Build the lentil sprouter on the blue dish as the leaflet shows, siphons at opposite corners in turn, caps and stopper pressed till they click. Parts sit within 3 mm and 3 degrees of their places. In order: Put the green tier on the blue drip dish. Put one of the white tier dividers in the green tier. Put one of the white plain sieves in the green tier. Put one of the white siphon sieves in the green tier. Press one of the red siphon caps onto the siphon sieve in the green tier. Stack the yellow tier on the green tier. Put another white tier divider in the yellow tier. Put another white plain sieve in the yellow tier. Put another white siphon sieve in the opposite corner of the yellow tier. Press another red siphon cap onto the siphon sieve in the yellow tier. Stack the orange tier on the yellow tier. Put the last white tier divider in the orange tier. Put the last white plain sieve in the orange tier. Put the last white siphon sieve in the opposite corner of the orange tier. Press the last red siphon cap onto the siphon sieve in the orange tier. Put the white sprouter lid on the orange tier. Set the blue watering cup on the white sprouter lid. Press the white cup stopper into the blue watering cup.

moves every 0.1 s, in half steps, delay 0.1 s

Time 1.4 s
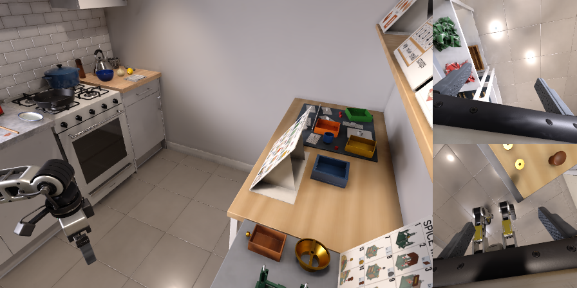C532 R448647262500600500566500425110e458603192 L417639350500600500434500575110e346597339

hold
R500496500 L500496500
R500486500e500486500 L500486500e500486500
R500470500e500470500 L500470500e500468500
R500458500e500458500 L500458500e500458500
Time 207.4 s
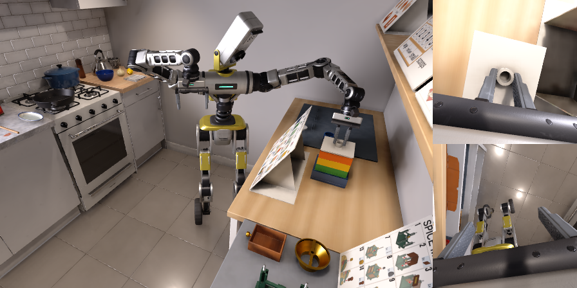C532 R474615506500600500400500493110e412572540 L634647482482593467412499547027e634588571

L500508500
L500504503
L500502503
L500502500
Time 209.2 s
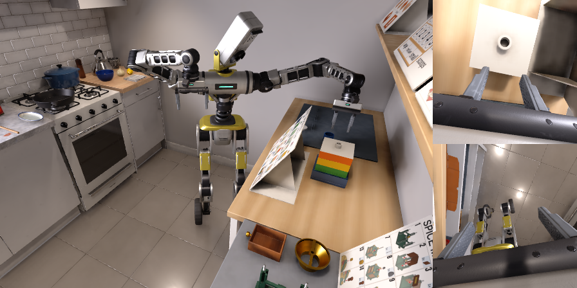C532 R474615506500600500400500493110e411572540 L642639505487596475412500547070e640595587

Re498500501 L529538595518502490500e518648532
L525540585518502490500e502662509
L528542585518500490500e489626509
L526542582516500492500e487574526
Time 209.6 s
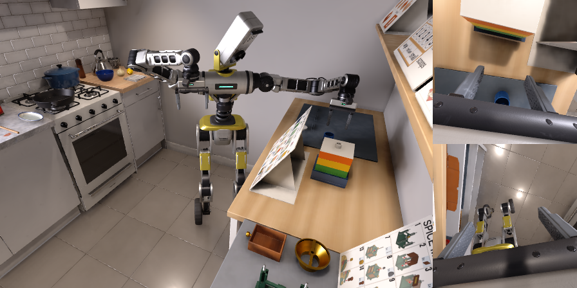C532 R474615506500600500400500493110e411572540 L647647524493599486412500548070e641626592

L525544578515500493500e490538544
L524542574515500493500e492516553
L525548575515502493500e488516559
L527558581513502494500e483518568
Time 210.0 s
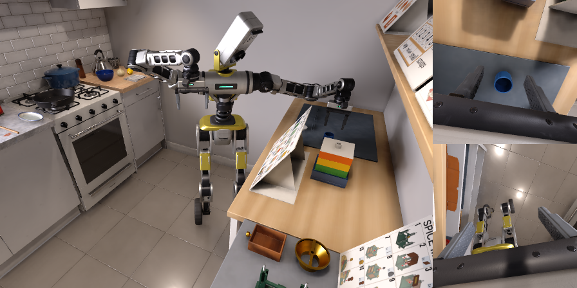C532 R474615506500600500400500493110e411572540 L652656538497600495412500548070e638633603

L524556571511500494500e482512564
L514542545e487502544
L506526521503500497500e495492525
Le499494508
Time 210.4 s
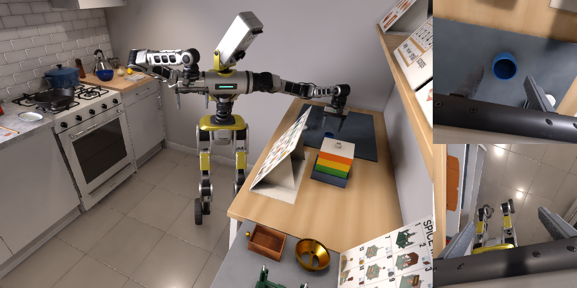C532 R474615506500600500400500493110e412572540 L655665549500600500412500548070e635634614

L500502500
hold
hold
L500510500
L500520500
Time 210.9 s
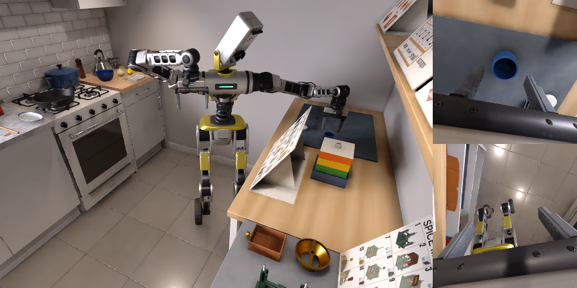C532 R474615506500600500400500493110e412572540 L655666549500600500412500548070e635634614

L500534500
L500540500
L500536500
L500526500
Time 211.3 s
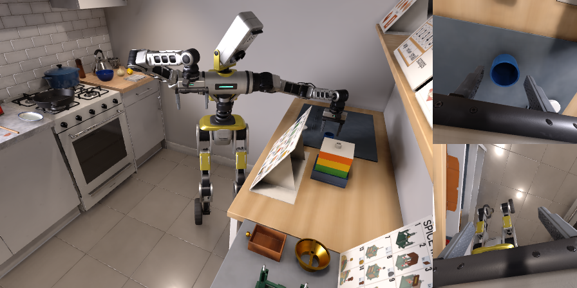C532 R474615506500600500400500493110e412572540 L655673549500600501412500548070e634636615

L500512500
hold
L500500500
L500500500500500500460
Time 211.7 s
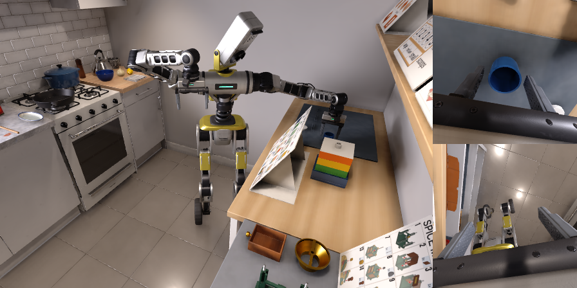C532 R474615506500600500400500493110e412572540 L655676549500600500412500548070e634636616

L500500500500500500460
L500500500500500500460
L500500500500500500490
L500500500500500500490
L500500500500500500490
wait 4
L500486500
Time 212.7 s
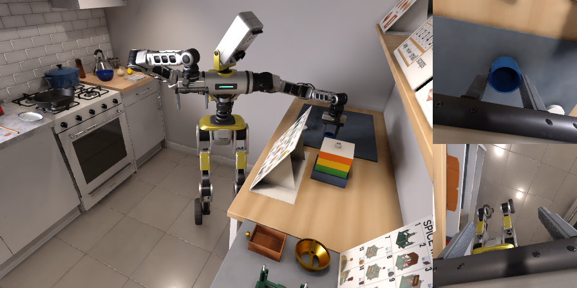C532 R474615506500600500400500493110e412572540 L655676549500600500412500548051e634636616

L499468498
L498444494
L496424485
L491408466
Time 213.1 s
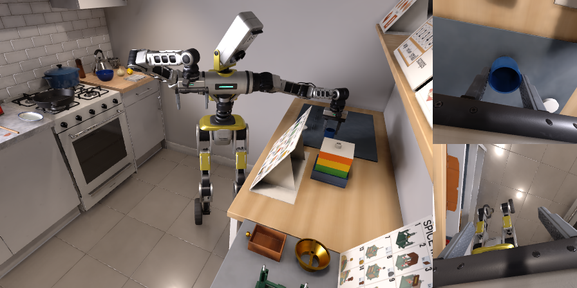C532 R474615506500600500400500493110e412572540 L654662546500600500412500548051e636634612

L484402449
L479408432
L476416419500498500500
L472424412
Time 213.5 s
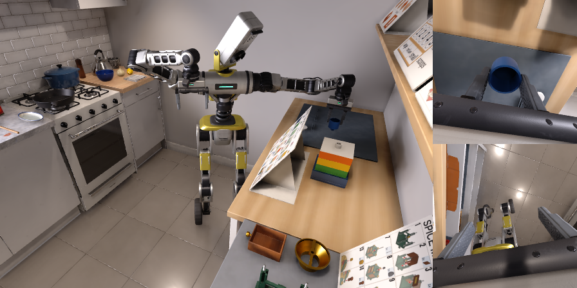C532 R474615506500600500400500493110e412572540 L650644533500600501412500548051e641619598

L471432407
L470440400
L467450396500498500500
L466462391
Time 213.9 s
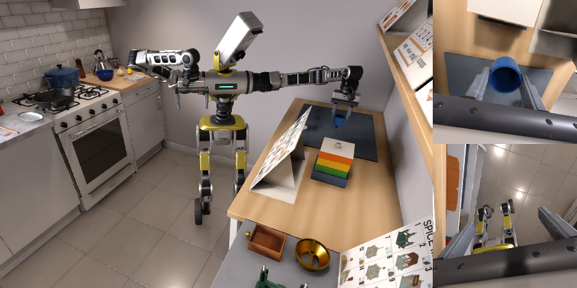C532 R474615506500600500400500493110e412572540 L644631512500600501412499547051e639598579

L467474390e454426409
L469496399e449440412
L475516415
L486528445
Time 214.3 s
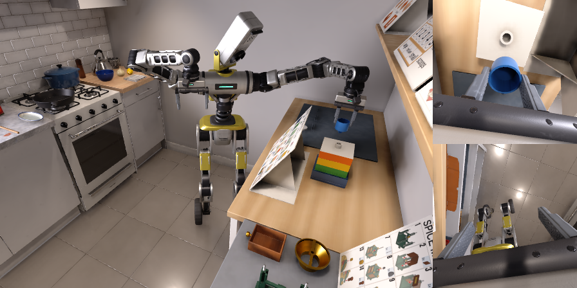C532 R474615506500600500400500493110e412572540 L636629488500600502412499547051e629585560

L494530474
L499518493
hold
hold
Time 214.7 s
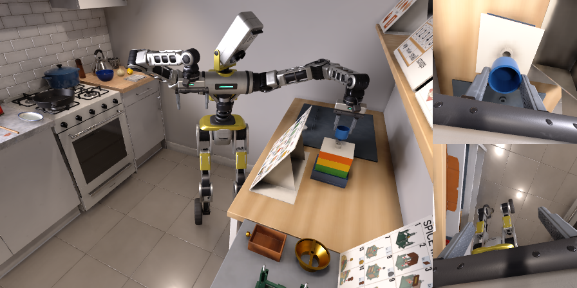C532 R474615506500600500400500493110e412572540 L636633486500600501412500547051e628586557

L502500499
L499502496
L495502491
L494500489
L495500491
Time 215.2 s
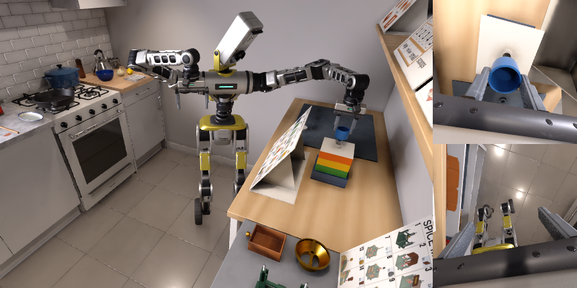C532 R474615506500600500400500493110e412572540 L635633485500600501412500547051e627586556

L495500491
L495500491
L496500488
L497502490
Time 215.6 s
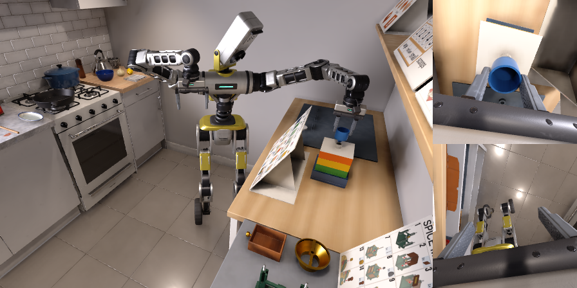C532 R474615506500600500400500493110e412572540 L635633483500600501412500547051e625586553

L498504494
L499508498
L500510500
L500510500
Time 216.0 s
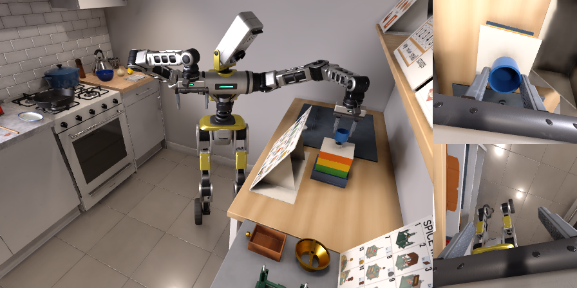C532 R474615506500600500400500493110e412572540 L634634482500600501412500547051e625586553

L500510500
L500510500
L500510500
L501508502
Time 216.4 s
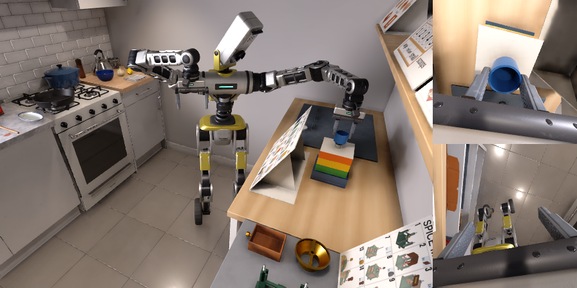C532 R474615506500600500400500493110e412572540 L634637482500600501412500547051e626587553

L501508502
L500510500
L500510500
L500510500
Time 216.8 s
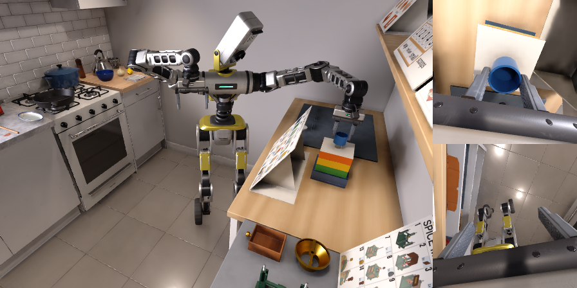C532 R474615506500600500400500493110e412572540 L634638482500600501412500547051e626587553

hold
hold
hold
L500502500500500500515
hold
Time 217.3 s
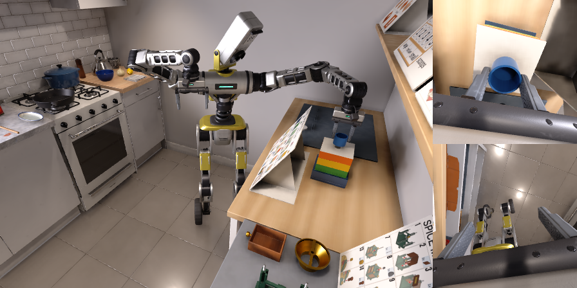C532 R474615506500600500400500493110e412572540 L634639482500600501412500547051e626588553

hold
hold
L500492500
L500478500
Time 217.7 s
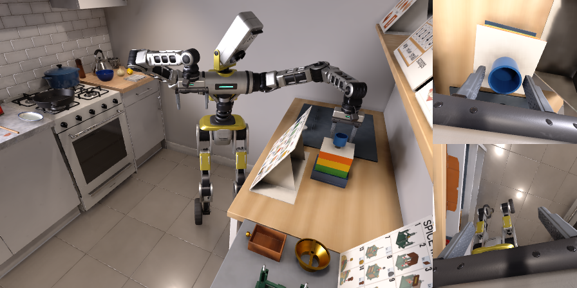C532 R474615506500600500400500493110e412572540 L634639482500600501412500547066e626587553

L499458508
L499440521498498501500
L500444551498496501500
L502466588498496501500
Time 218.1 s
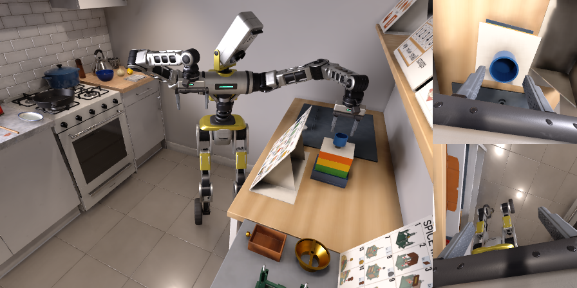C532 R474615506500600500400500493110e412572540 L634628487500600500411500545066e628584559

L506492611497494503500
L503514618495490504500
L502530617495490504504
L502538614495490504500
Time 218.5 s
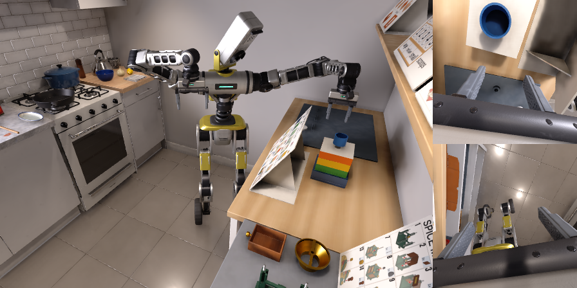C532 R474615506500600500400500493110e412572540 L635629512498600496408500540070e639596584

L501536597497490503500
L499528565498494501500
L500522544498496501500e500558531
L502520540498496501500e497530538
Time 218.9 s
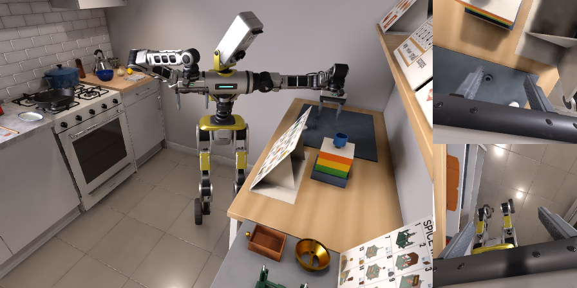C532 R474615506500600500400500493110e411572540 L635635527497600492407500536070e642617595

L503518544500494500500e495520545
L501518548498494501500e492524548
L500532570497492503500e482542574
L499546594494490502500e466560597
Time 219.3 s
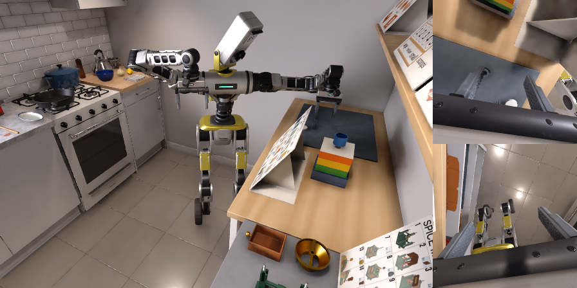C532 R474615506500600500400500493110e412573540 L635640537497599490405500532070e639624607

L498552605494490502500e451566607
L495556605494490502500e435564610
L496560603494490502500e419558607
L495562602494490502500e405556598
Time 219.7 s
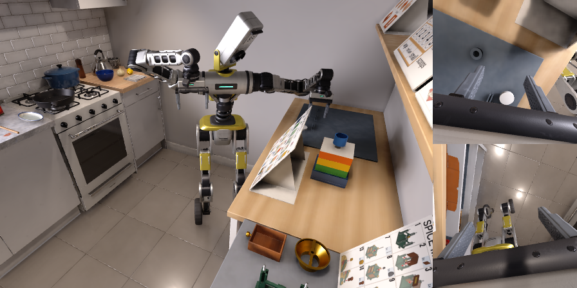C532 R474615506500600500400500493110e412572540 L634653563497599484403500523070e625638631

L495566599496490501500e393554587
L496570596497492503500
L497570585497494503500
L497566572498496501500
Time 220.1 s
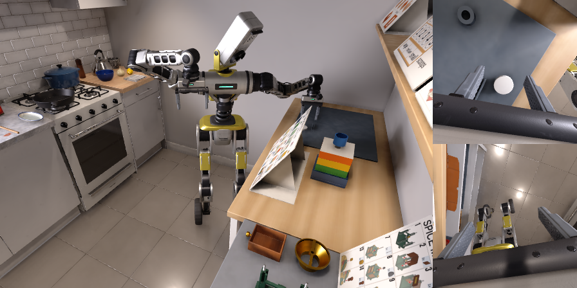C532 R474615506500600500400500493110e412572540 L633668583496598480401500517070e601649647

L497552547500496500500
L499536524
L500518510
L501506502500500500500
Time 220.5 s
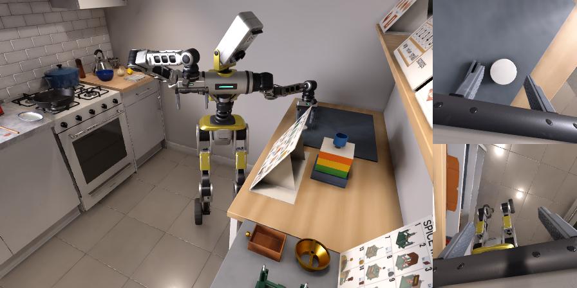C532 R474615506500600500400500493110e412572540 L633676590497598480401500515070e590651651

hold
hold
L500506500
L500516500
